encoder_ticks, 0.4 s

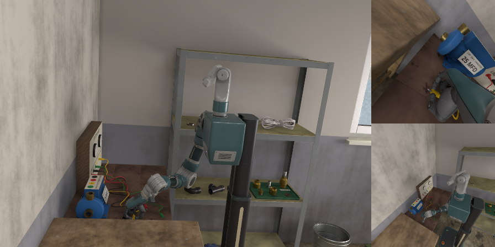R joints 16 0 -55 99 -20 -93 54, 436 98 5, -3 -9 -100, 100 -8 -2, 1, tips 18 35 105, 20 57 108, 6 45 63, -10 42 56, -22 42 51. Torso joints 746. Base. Camera 414 1512 851, -13 -96 -24, -99 11 8
2232,2053,1425,3177,1824,990,2665,1,18,35,105,20,57,108,6,45,63,-10,42,56,-22,42,51,746,0,0,2048

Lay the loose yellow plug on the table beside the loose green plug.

2216,2056,1411,3203,1813,977,2665,0,19,46,100,21,45,101,6,45,62,-11,43,56,-21,41,52,746,0,0,2048
